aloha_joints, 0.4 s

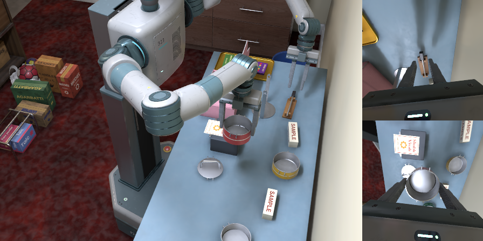R joints 112 35 -104 121 -75 83 -19, 495 -144 231, 1 -5 -100, 98 20 0, 99. L joints 100 67 -117 110 -78 55 -44, 541 343 71, 7 -35 -93, 98 19 0, 40. Torso joints 737. Base. Camera 903 -1087 1325, -39 57 -72, 85 53 -4
[1.737, 1.175, -2.041, 1.916, -1.353, 0.967, -0.768, 0.31, 1.958, 0.609, -1.807, 2.106, -1.316, 1.454, -0.330, 0.77, 0.737, 0.000, 0.000, 0.000]

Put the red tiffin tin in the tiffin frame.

[1.737, 1.176, -2.041, 1.916, -1.352, 0.966, -0.769, 0.31, 1.954, 0.329, -1.755, 1.957, -1.270, 1.451, -0.228, 0.69, 0.737, 0.000, 0.000, 0.000]
